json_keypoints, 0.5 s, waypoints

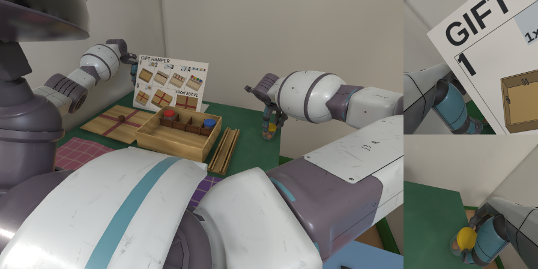R 844 -370 866, 1 -2 -100, 76 -65 2, 45, tips 21 21 153, 31 90 155, 6 84 154. L 1069 462 898, 1 1 -100, -100 0 -1, 75, tips 21 -10 153, 30 -106 155, 6 -106 154. Base. Camera 28 -269 1376, 77 23 -60, 29 -96 1
{"right": {"points": [843.4, -368.5, 985.9, 819.3, -349.3, 865.4, 869.1, -391.4, 866.4], "thumb": [21.4, 21.3, 153.2], "index": [30.6, 90.2, 155.1], "middle": [6.1, 83.6, 154.5]}, "left": {"points": [1067.4, 460.0, 1018.2, 1021.1, 461.9, 897.8, 1116.0, 461.5, 898.6], "thumb": [20.8, -10.5, 153.0], "index": [29.8, -105.8, 154.8], "middle": [5.9, -105.9, 154.4]}, "base": [0.0, 0.0, 0.000]}

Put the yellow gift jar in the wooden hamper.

{"right": {"points": [843.6, -368.4, 1028.2, 825.1, -354.0, 907.8, 863.5, -386.4, 908.5], "thumb": [22.4, 38.5, 150.6], "index": [30.0, 77.2, 152.7], "middle": [6.5, 78.2, 153.0]}, "left": {"points": [1067.4, 460.0, 1018.4, 1020.9, 461.9, 897.9, 1116.1, 461.6, 898.8], "thumb": [20.9, -11.0, 153.0], "index": [29.8, -105.2, 154.8], "middle": [5.7, -105.5, 154.4]}, "base": [0.1, 0.1, 0.000]}
